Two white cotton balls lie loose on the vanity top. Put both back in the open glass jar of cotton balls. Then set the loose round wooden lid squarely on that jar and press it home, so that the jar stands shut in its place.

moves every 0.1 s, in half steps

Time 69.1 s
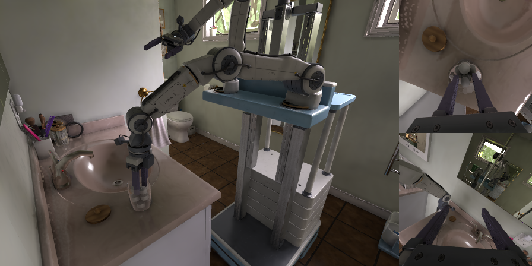C523 R458507450458530414411467532080e546447502 L449613385489599504534500594032e517514404

hold
R490516488504500495500 L499480502
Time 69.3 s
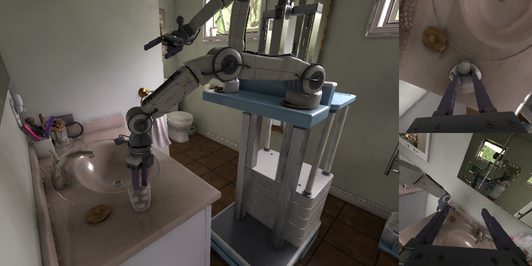C523 R458507450458530414411467532080e546447502 L449613385489599504534500594032e517514404

R478536473506500489495 L497458501
R463560455511500481500 L495436502
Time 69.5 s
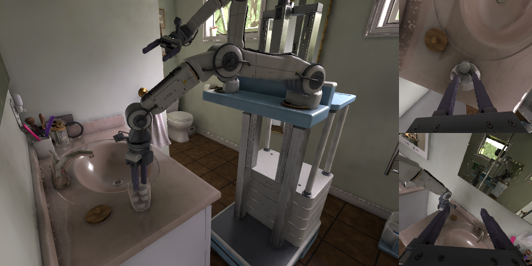C523 R456510448460533415410470531075e543446502 L449609385489599504534500594032e517512405

R452578444514500478497 L500430500
R447590436517500476500 L523440483502500505500
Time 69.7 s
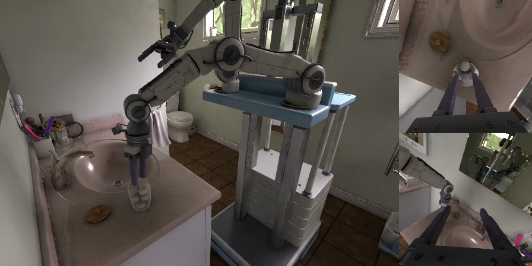C523 R453515444462538416408474530072e535446503 L449604385488599504534500594032e518508405

R444596433520502475496 L553456466503498510500
R446598432520502475500 L580466448504496512500
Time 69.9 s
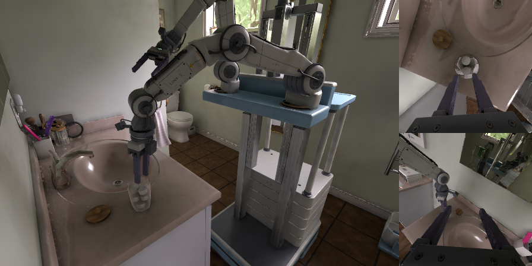C523 R447526436466548419406480528068e524446501 L454599382485599505534501594032e521500403

R446600432519504477497 L591468444506496513500
R448600432520504480500 L594466440506496513500
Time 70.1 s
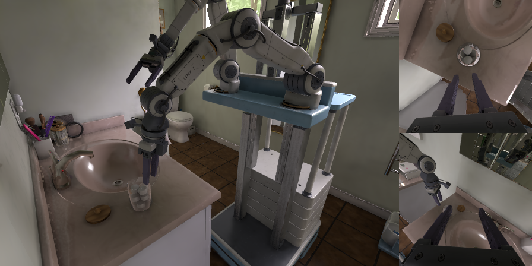C523 R442535430469555422405485528065e514448497 L462596377481598506533500595032e526492400

R450602433520506480497 L594468440505496515518
R452600432522506480500 L591468444503496514500
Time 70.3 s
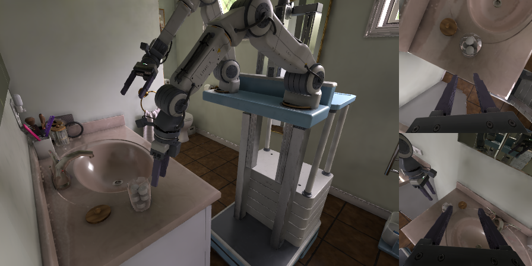C523 R437544424471561427405490528062e505451492 L471593371476597508531500595050e532485397

R452602432521508482496 L583470447504498512500
R453600430521508484500 L566476458504498508500
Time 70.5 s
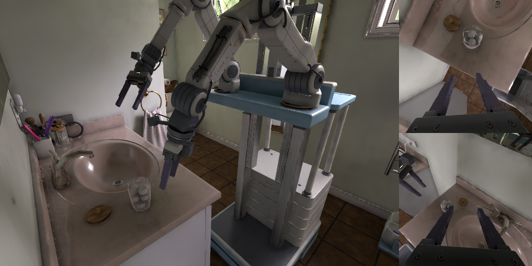C523 R433553418474568431405493530058e497455486 L478591367472596508531501595050e538480394

R455602431520508486497 L550482469504498506500
R457602431520508486500 L527492484
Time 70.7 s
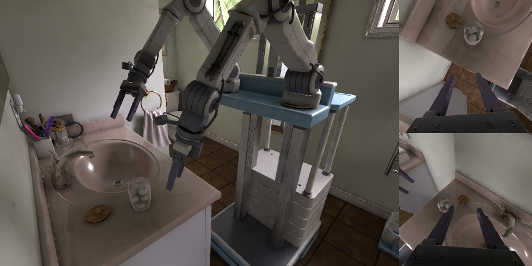C523 R430560414475572435405495531055e491461479 L481590365471595509530500595050e542478392

R459602430520510486497
R462600429519510488500 L503500499
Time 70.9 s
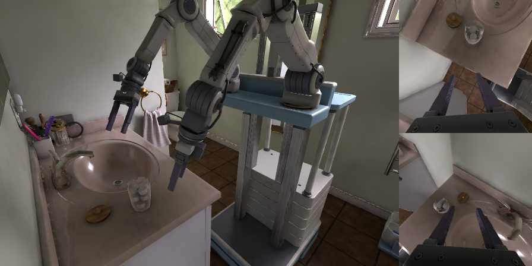C523 R427569407477577440406497533052e485468473 L483589364470595510530500595050e543478391

R465600428519510490496
R470600425518510492500
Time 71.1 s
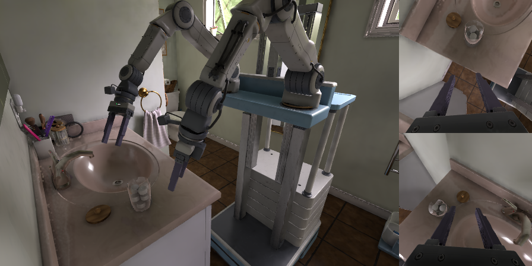C523 R424578401478581446407499536048e481475466 L483589364470595510530500595050e543478391

R472600424516510491497 L500500500
R475600423516510491500
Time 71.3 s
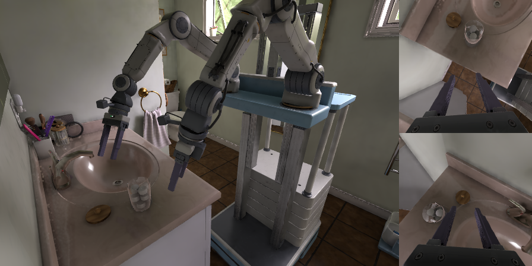C523 R421589393480585452408500539045e478484459 L483589364470595510530500595050e543478391

R479600424515510493497
R482598426515510493500
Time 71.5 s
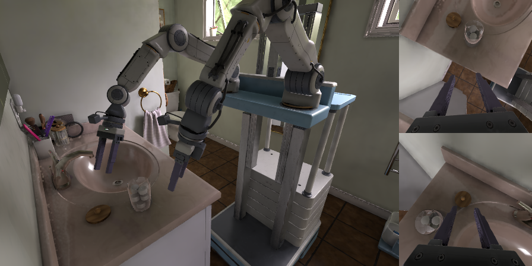C523 R419596388481588456409500541042e475495453 L483589364470595510530500595050e543478391

R487592431513510494500
R490574445510508495500
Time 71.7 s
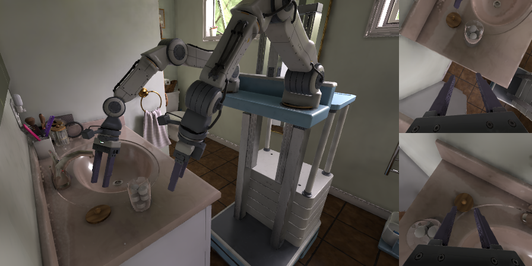C523 R418607380482590461410500544042e474506448 L483589364470595510530500595050e543478391

R495554460507506498500
R497528478
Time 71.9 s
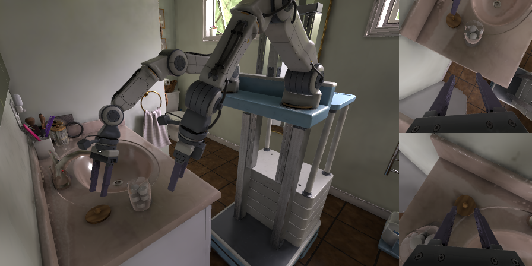C523 R417611377482591464411500545042e475515445 L483589364470595510530500595050e543478391

R500512489500502500497
R499502497500500500497
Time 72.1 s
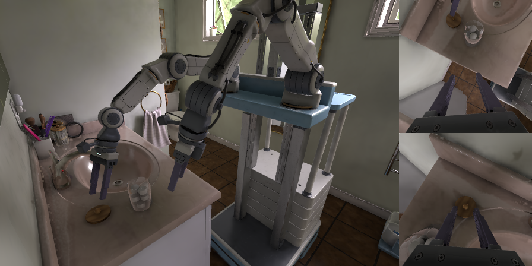C523 R417612376481591464411500546039e475518444 L483589364470595510530500595050e543478391

hold
hold
hold
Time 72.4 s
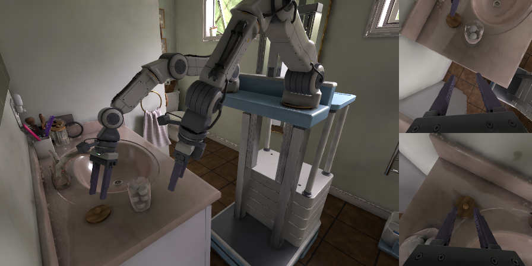C523 R417612376482591464411500546039e475518444 L483589364470595510530500595050e543478391

hold
R497520497
R495542496
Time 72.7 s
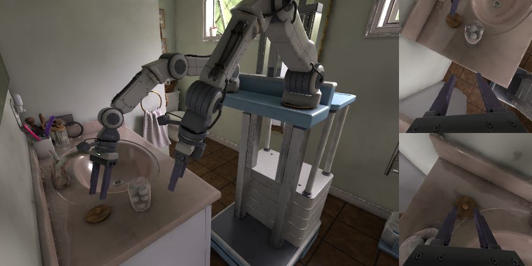C523 R417612376481591464411500546039e475519444 L483589364470595510530500595050e543478391

R494560494
R493562491
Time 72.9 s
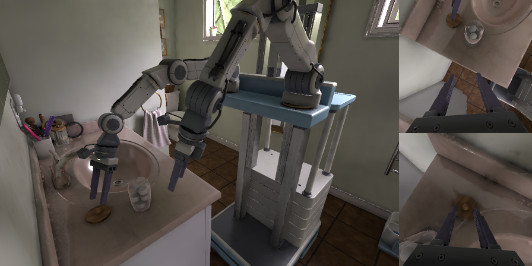C523 R417616375482592464411500546039e474525444 L483589364470595510530500595050e543478391

R494554487
R494544487
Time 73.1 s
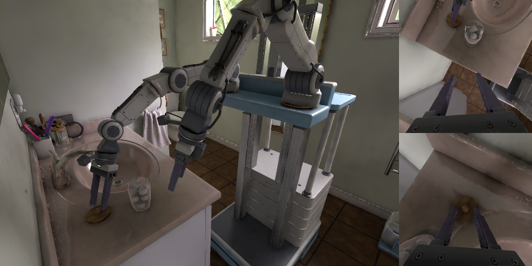C523 R416623374482592464411500546039e474533444 L483589364470595510530500595050e543478391

R495526490
hold
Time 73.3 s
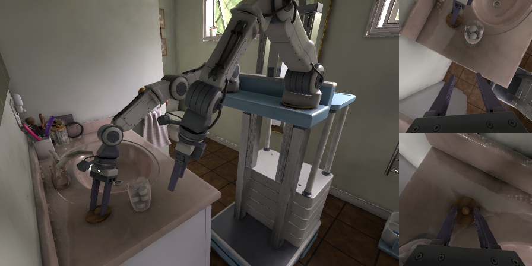C523 R416626373482592464411500546039e475539444 L483589364470595510530500595050e543478391

hold
hold
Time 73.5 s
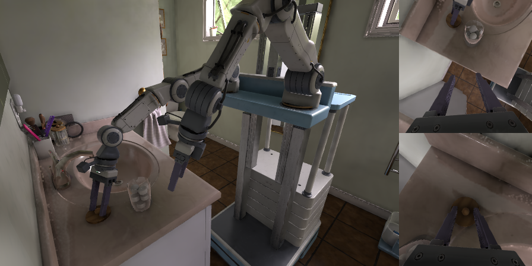C523 R416626373482591464411500546039e475540444 L483589364470595510530500595050e543478391

R500500500500500500461
hold
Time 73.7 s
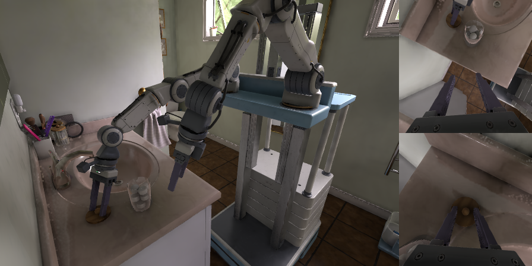C523 R416626373482591464411500546039e475540444 L483589364470595510530500595050e543478391

hold
hold
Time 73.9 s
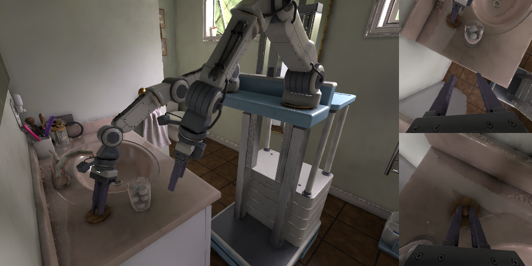C523 R416626373482592464411500546017e475541444 L483589364470595510530500595050e543478391

hold
hold
R502480501
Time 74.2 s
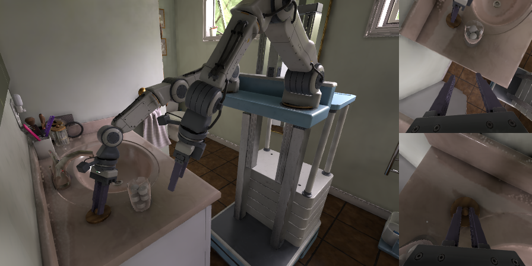C523 R416626373482592464411500546016e475540444 L483589364470595510530500595050e543478391

R508454503498498499500
R517422506497494501500
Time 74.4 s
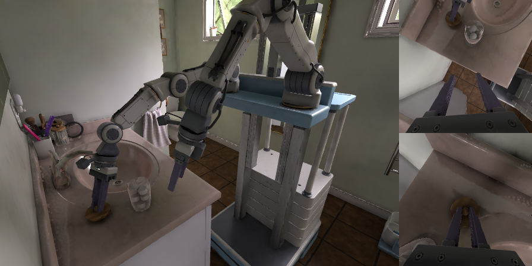C523 R416623373482591464411500545016e475535444 L483589364470595510530500595050e543478391

R529404513500488500500
R543394518500484500500
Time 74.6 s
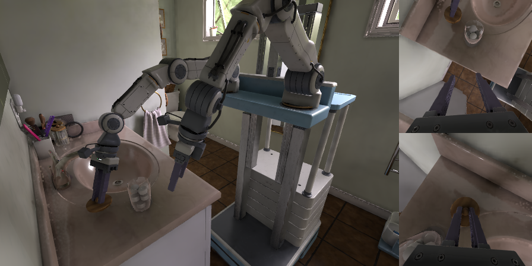C523 R419613374483591462409500542016e475523444 L483589364470595510530500595050e543478391

R558396521501482498500
R578418530500480500500
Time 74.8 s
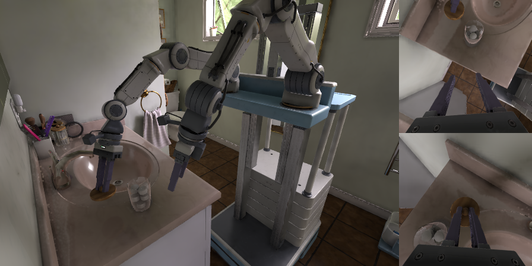C523 R422606376484591461407500538016e476510445 L483589364470595510530500595050e543478391

R597444537502478501500
R606474541503478499500
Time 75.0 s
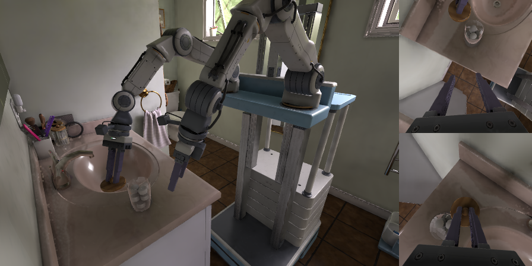C523 R430600379486591460405499532016e480498447 L483589364470595510530500595050e543478391

R603492539501480498500
R584504533501486498500
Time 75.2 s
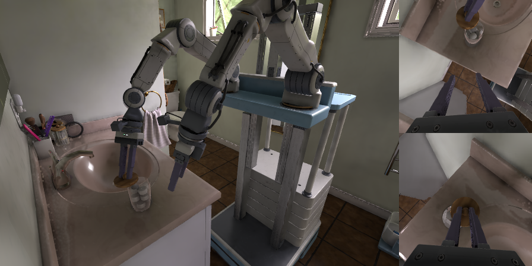C523 R442599383490591460403500524016e483491448 L483589364470595510530500595050e543478391

R563506525500490500500
R536504513
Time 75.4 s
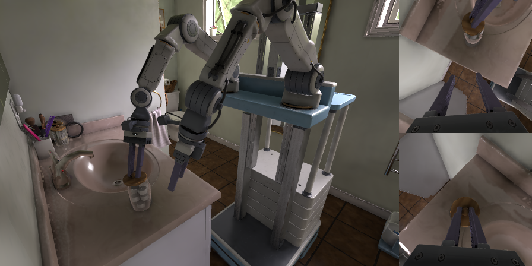C523 R447599385490591459402500522016e485488448 L483589364470595510530500595050e543478391

hold
R504500501501498498500
